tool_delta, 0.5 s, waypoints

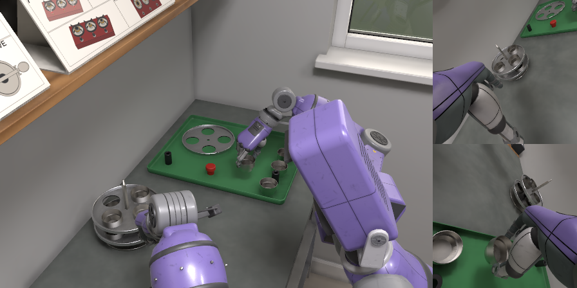R 90 851 1152, -17 96 20, -76 0 -65, 31, tips 15 15 124, 15 78 125, 6 43 64, -10 41 57. L -116 725 672, 0 100 0, 51 0 -86, 66, tips 15 8 124, 15 -102 125, 6 -44 74, -10 -40 66. Base. Camera 952, 0 57 82, 100 0 0

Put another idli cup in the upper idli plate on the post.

R455612479500500501485t501511499i501489499m500501499r500500500 L500500500500500500499t500500500i500500500m500500500r500500500 B500500500
